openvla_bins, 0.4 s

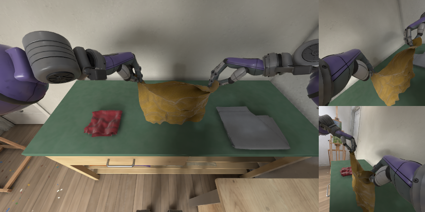R 192 -73 418, -53 61 59, -64 -75 20, 0, tips 15 50 121, 22 56 126, 3 51 125, -13 47 122. L -71 -86 404, 36 44 82, -36 88 -32, 0, tips 9 -51 120, 18 -52 125, 3 -58 127, -12 -49 121. Base. Head 0 49. Camera 718, 0 -66 -75

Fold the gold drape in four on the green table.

128 138 127 128 128 128 0 128 128 128 128 128 128 128 128 128 128 128 128 128 138 127 128 128 128 0 128 128 128 128 128 128 128 128 128 128 128 128 128 128 128 128 128
